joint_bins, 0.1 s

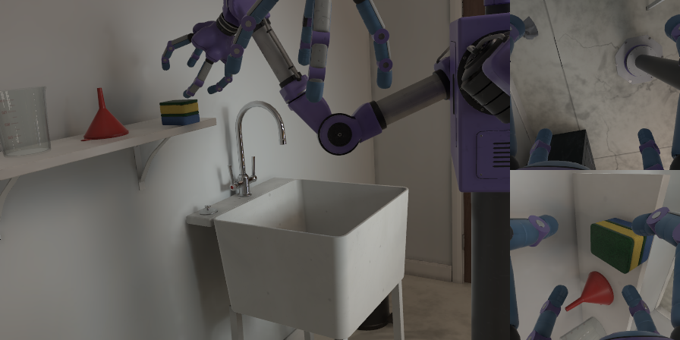R joints 61 -16 92 18 -130 -80, 777 -211 788, 73 -22 -64, -23 81 -54, 120, tips 0 -70 178, 70 0 179, 0 70 179, -70 0 179. L joints 45 112 128 -91 122 -78, 321 368 806, 22 -12 -97, 25 -95 18, 195, tips 0 110 179, 110 0 179, 0 -110 179, -110 0 179. Camera 158 1131 839, 31 -92 -22, -95 -30 -9

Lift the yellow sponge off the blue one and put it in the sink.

128 129 122 124 137 126 157 128 128 128 128 128 128 128 128 128 128 128 128 128 128 128 129 127 128 255 128 128 128 128 128 128 128 128 128 128 128 128
